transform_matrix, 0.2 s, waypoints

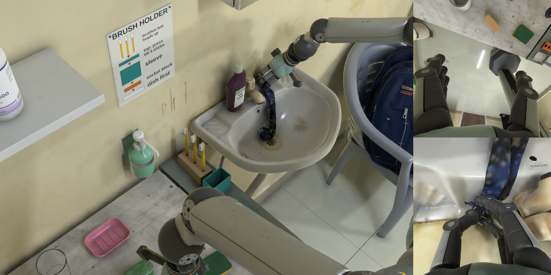R 712 -456 124, 52 0 -86, 17 98 10, 0, tips 0 -6 144, 23 -5 143, 0 11 149, -23 -5 144. L 459 447 338, 0 0 -100, 0 -100 0, 126, tips 0 76 145, 23 -74 147, 0 -74 147, -23 -74 147. Base. Camera 233 755 1259, 34 -57 -75, -85 -53 1
right matrix: -0.838 0.175 0.517 0.712 0.201 0.980 -0.005 -0.456 -0.508 0.100 -0.856 0.124; gripper: 0.000; thumb: 0.000 -0.006 0.144; index: 0.023 -0.005 0.143; middle: 0.000 0.011 0.149; ring: -0.023 -0.005 0.144
left matrix: 1.000 0.000 -0.001 0.459 0.000 -1.000 -0.003 0.447 -0.001 0.003 -1.000 0.338; gripper: 0.126; thumb: 0.000 0.076 0.145; index: 0.023 -0.074 0.147; middle: 0.000 -0.074 0.147; ring: -0.023 -0.074 0.147
base: 0.000 0.000 0.000

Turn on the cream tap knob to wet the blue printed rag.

right matrix: -0.840 0.175 0.513 0.710 0.200 0.980 -0.007 -0.457 -0.504 0.097 -0.858 0.126; thumb: 0.000 0.001 0.141; index: 0.023 -0.004 0.144; middle: 0.000 -0.002 0.145; ring: -0.023 -0.005 0.145
left matrix: 1.000 0.000 -0.001 0.460 0.000 -1.000 -0.001 0.446 -0.001 0.001 -1.000 0.338
